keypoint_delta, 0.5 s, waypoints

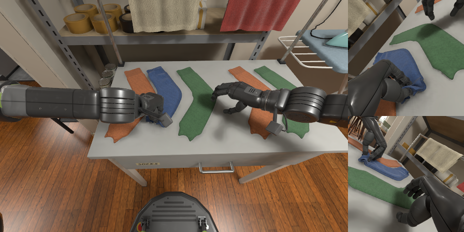R 171 388 321, -35 89 29, -68 -45 58, 47, tips 15 16 125, 21 78 125, 4 78 125, -12 78 122, -28 80 110. L -61 415 284, 2 100 5, -38 5 -92, 2, tips 14 -35 125, 22 -52 126, 4 -51 125, -12 -47 121, -28 -49 109. Base. Head 0 46. Camera 1252, 0 82 57, 100 0 0

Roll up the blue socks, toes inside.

R500500500t500500500i500501500m500500500r500499500l500500500 L508492521487496469484502461t506461480i497521489m501510494r500500500l500500500 B500500500
